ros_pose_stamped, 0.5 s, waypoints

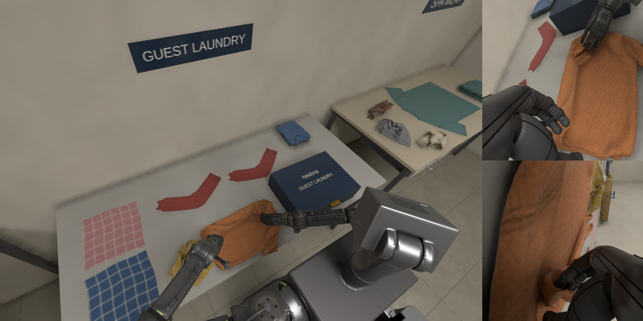R 441 -101 31, 74 -7 -67, 9 100 0, 27, tips 13 19 104, 17 59 106, 4 59 105, -10 59 103, -23 61 92. L 355 223 203, -9 10 -99, -70 70 14, 31, tips 13 -18 104, 18 -61 105, 3 -61 105, -11 -62 102, -23 -63 91. Base. Camera 86 314 1116, 54 -34 -77, -49 -87 5
right_pose: {position: {x: 0.4411, y: -0.1006, z: 0.0310}, orientation: {x: 0.042, y: 0.914, z: -0.019, w: 0.403}}
right_gripper: {position: 0.0267}
right_thumb: {thumb_x: 0.0128, thumb_y: 0.0194, thumb_z: 0.1042}
right_index: {index_x: 0.0173, index_y: 0.0588, index_z: 0.1056}
right_middle: {middle_x: 0.0036, middle_y: 0.0587, middle_z: 0.1052}
right_ring: {ring_x: -0.0103, ring_y: 0.0588, ring_z: 0.1025}
right_little: {little_x: -0.0230, little_y: 0.0607, little_z: 0.0916}
left_pose: {position: {x: 0.3551, y: 0.2230, z: 0.2032}, orientation: {x: 0.379, y: -0.923, z: -0.064, w: 0.025}}
left_gripper: {position: 0.0309}
left_thumb: {thumb_x: 0.0127, thumb_y: -0.0178, thumb_z: 0.1043}
left_index: {index_x: 0.0179, index_y: -0.0613, index_z: 0.1049}
left_middle: {middle_x: 0.0033, middle_y: -0.0612, middle_z: 0.1052}
left_ring: {ring_x: -0.0107, ring_y: -0.0616, ring_z: 0.1021}
left_little: {little_x: -0.0230, little_y: -0.0635, little_z: 0.0913}
base: {forward: 0.0000, left: 0.0000, turn_left: 0.000}

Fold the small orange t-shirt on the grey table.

right_pose: {position: {x: 0.3103, y: -0.1116, z: 0.1286}, orientation: {x: 0.080, y: 0.988, z: -0.053, w: 0.120}}
right_gripper: {position: 0.0265}
right_thumb: {thumb_x: 0.0128, thumb_y: 0.0196, thumb_z: 0.1042}
right_index: {index_x: 0.0172, index_y: 0.0592, index_z: 0.1051}
right_middle: {middle_x: 0.0037, middle_y: 0.0585, middle_z: 0.1051}
right_ring: {ring_x: -0.0110, ring_y: 0.0585, ring_z: 0.1025}
right_little: {little_x: -0.0234, little_y: 0.0600, little_z: 0.0922}
left_pose: {position: {x: 0.3549, y: 0.2230, z: 0.2033}, orientation: {x: 0.379, y: -0.923, z: -0.063, w: 0.025}}
left_gripper: {position: 0.0307}
left_thumb: {thumb_x: 0.0128, thumb_y: -0.0180, thumb_z: 0.1043}
left_middle: {middle_x: 0.0033, middle_y: -0.0613, middle_z: 0.1052}
left_ring: {ring_x: -0.0107, ring_y: -0.0620, ring_z: 0.1021}
left_little: {little_x: -0.0230, little_y: -0.0636, little_z: 0.0913}
